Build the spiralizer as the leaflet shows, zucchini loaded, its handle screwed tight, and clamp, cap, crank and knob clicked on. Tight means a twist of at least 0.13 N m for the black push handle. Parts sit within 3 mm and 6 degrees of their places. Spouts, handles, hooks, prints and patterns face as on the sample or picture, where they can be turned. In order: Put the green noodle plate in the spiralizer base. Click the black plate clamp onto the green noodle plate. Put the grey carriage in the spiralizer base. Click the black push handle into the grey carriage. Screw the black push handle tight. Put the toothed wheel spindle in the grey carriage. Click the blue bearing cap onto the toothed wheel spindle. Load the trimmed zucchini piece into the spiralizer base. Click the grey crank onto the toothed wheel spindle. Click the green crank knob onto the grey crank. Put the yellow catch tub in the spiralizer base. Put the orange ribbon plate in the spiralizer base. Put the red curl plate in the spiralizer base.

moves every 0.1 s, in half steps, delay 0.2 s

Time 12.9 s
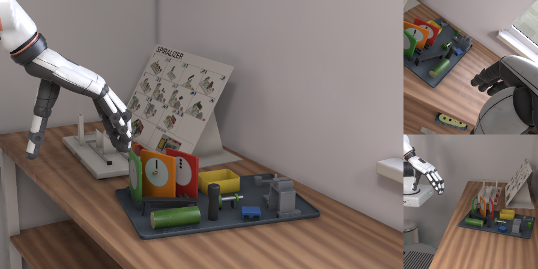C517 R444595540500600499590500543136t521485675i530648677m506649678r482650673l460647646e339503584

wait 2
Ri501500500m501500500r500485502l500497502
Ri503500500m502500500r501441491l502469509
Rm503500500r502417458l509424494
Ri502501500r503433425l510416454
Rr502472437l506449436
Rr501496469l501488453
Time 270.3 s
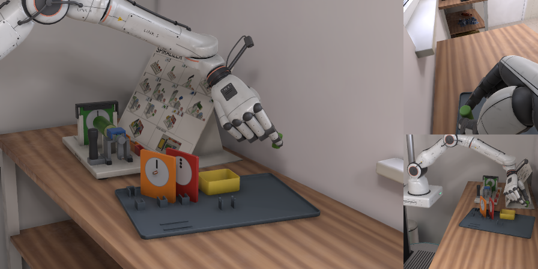C517 R545615641561578513504513401005t522548676i523585677m510564589r485561579l469559572e410535626

R429474512519516529500
R429484512520514531500
R429486512521514531500
R427492512521516531500
R429498512519516529500
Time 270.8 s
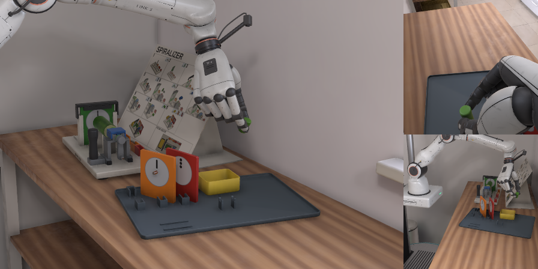C517 R525609646541588522484531406005t522548676i523585677m510564589r485561579l469559572e405530624

R429502510520516531500
R427506510520516531500
R427508510520514531500
R425512513520514531500
R427518512520516531500
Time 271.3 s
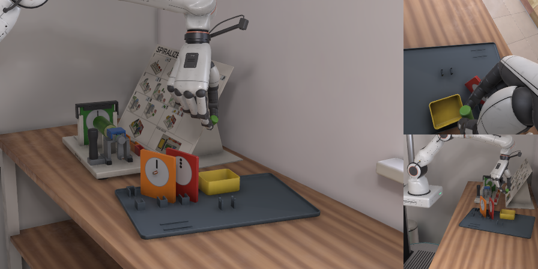C517 R504610650522591535461541417005t522548676i523585677m510564589r485561579l469559572e403527621

R425522513520516531500
R425524513521516531500
R425528513521516529500
R423534513519516529500
R422540517520516531500
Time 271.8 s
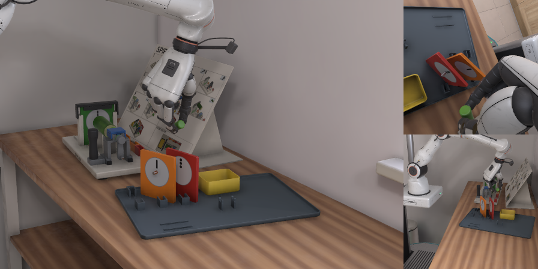C517 R484617656505586550439542433005t522548676i523585677m510564589r485561579l469559572e401525617

R422546519520514531500
R422556519519514529500
R422566521519514527500
R431572522517512526500
R445574522512510520500
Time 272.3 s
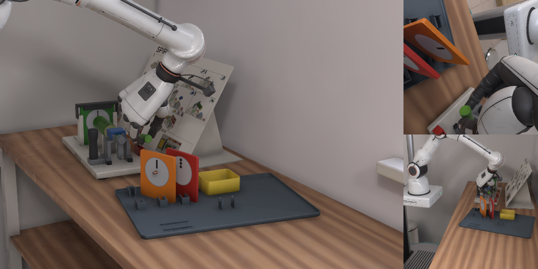C517 R464628662493576564422536449005t522548676i523585677m510564589r485561579l469559572e401524615

R461566519508506511500t503514495
R474552513503504506500
R487534506501502504500
R492518503500500502500
hold
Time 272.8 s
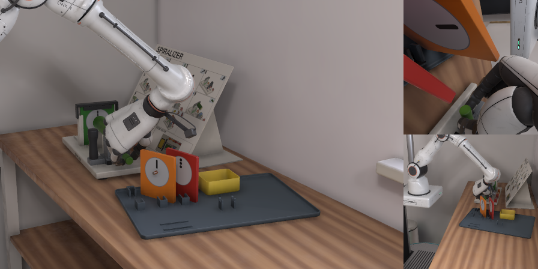C517 R453646669488569571414529458005t523548675i523585677m510564589r485561579l469559572e406528617

Rt501514496
hold
hold
R497498505500498500500
R494498511
R495498509
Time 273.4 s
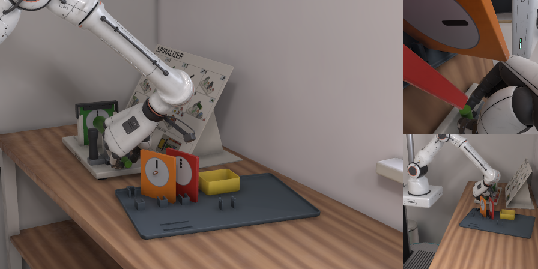C517 R453646669488569571414529458005t523548676i523585677m510564589r485561579l469559572e406529617

hold
hold
R496498503
R493498509
R492498512
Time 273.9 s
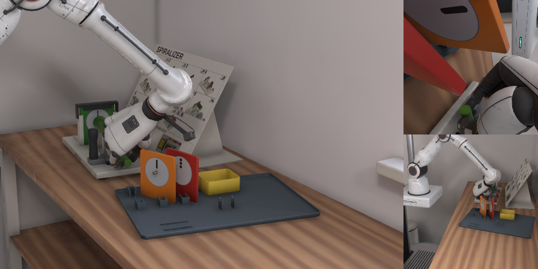C517 R452646671488569571415529457005t523548676i523585677m510564589r485561579l469559572e406529618

R493498509
R495498505t500514496i502486495
hold
hold
hold
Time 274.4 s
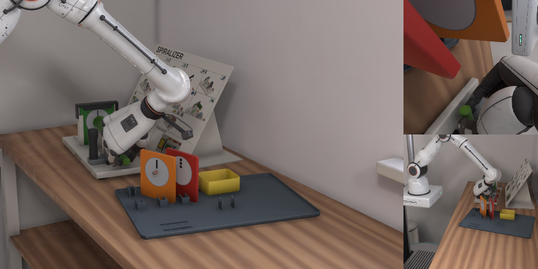C517 R451646673488569571415529457005t522548676i523585677m510564589r485561579l469559572e406528619

R495498507
R492498514
hold
hold
hold
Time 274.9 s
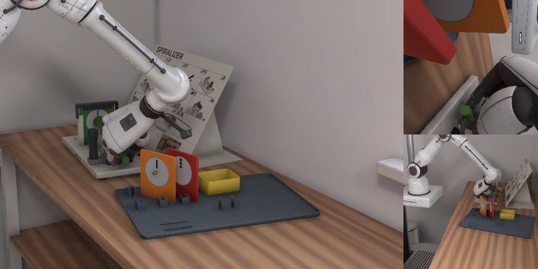C517 R450646675488569571415529457005t522548676i523585677m510564589r485561579l469559572e405528619

hold
R518494509
R536486518
R542472521
R538458520
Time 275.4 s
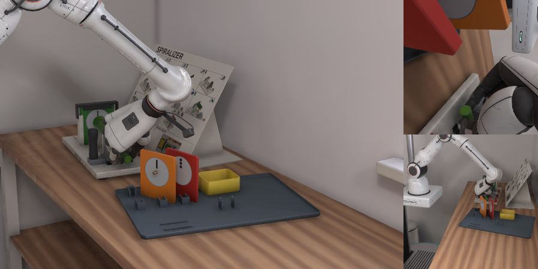C517 R453645676488569571415529457005t522548676i523585677m510564589r485561579l469559572e406529620

R527446514
R514438508
R496436499
R480438489
R466446481
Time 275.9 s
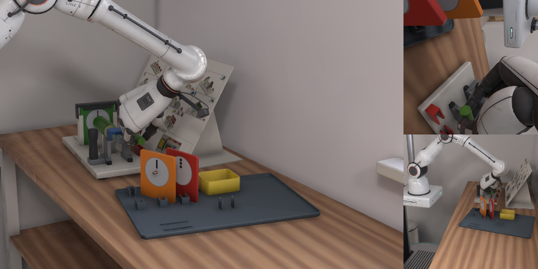C517 R461632680488569571415529457005t522548676i523585677m510564589r485561579l469559572e407531621

R458462477
R458478479
R464490482t500511497i501490497
R478496490t500504499i500497499
Rt500499500i500501500
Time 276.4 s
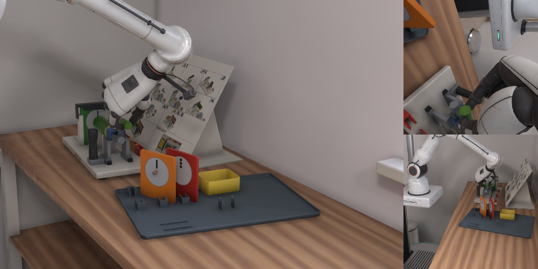C517 R450621675489569571415530457005t522548676i523585677m510564589r485561579l469559572e395520616

Rt500499500i500501500
Rt500498500i500501500
Rt500498500i500502500
Rt500498500
Rt500498500m500499502r500499501l500499501
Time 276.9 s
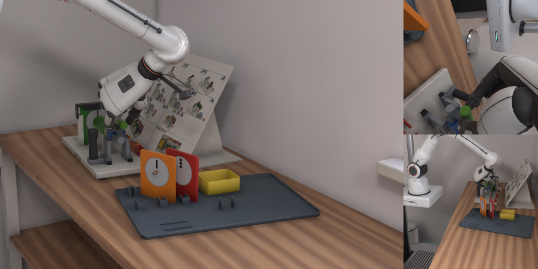C517 R449621675488569571415529457009t522545676i522588677m510564589r485561579l469559572e395520616

Rt500498500i499502500m500498507r500500505l501498505
Rt500498500i499502500m500499505r501498505l500498504
Ri499502500m499499509r501498509l500498507
Rt500498501m499500506r500498507l500499505
Rm499501506r499499506l501500504
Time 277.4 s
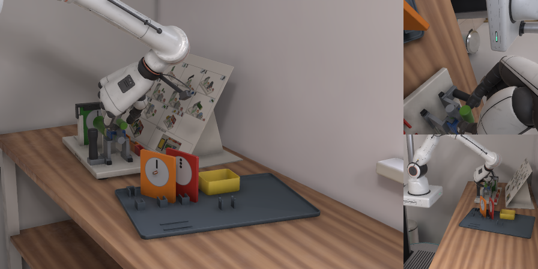C517 R449621675488569571415529457013t521542676i522591678m509562596r486558586l469557578e395520616

R498494498t500496500i500504500m500500503l501500502
R500478498500498500500t500491500i500509500m500500503r500500503l501500502
R500462498498494498500t500486500i500514500m500500503l501500502
R500468502495482495500t500488500m500500503l501500502
R501484506490470491500l500499501
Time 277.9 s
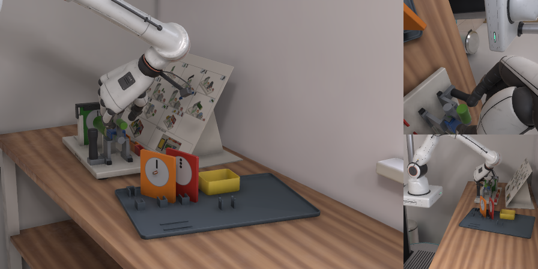C517 R449618675487569571415529456024t521535677i522599678m509562603r486557593l469556583e395520616

R501494506488466490500l500499501
R501494506488466490500
R499496506488466490500
R499496506488466490500
R499494506490466490500
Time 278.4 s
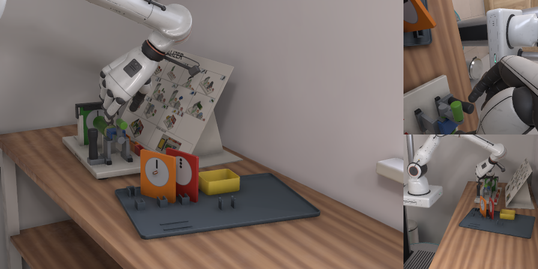C517 R449615675474578557436530429038t521525676i522607678m509562605r486557594l470555584e395522622

R499494506488466490500
R499496504488468490500
R499496506488468490500
R499496506488466490500
R499496506488466490500
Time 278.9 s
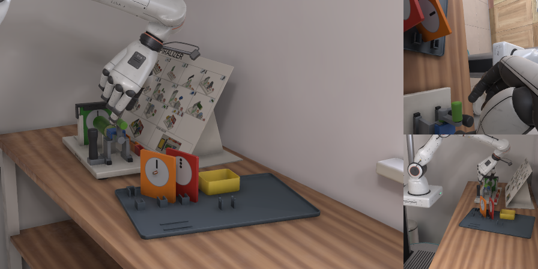C517 R449614676466586538464525410038t521525676i522607678m509562605r486557594l470555584e394523629

R499496506490466490500
R497496507490468490500
R497496505488468490500
R497496505488466490500
R497496507490466490500
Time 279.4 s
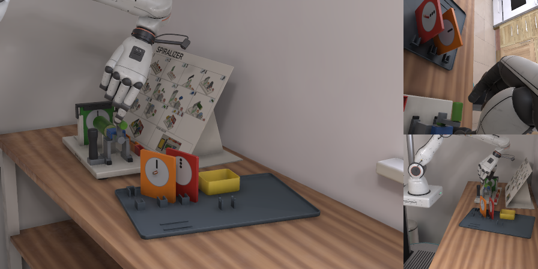C517 R449613677465592519494518402038t521525676i522607678m509562605r486557594l470555584e391524634

R497496507490468488500
R497498505490468488500
R495498505488466490500
R495498505488466490500
R495500505490470490500
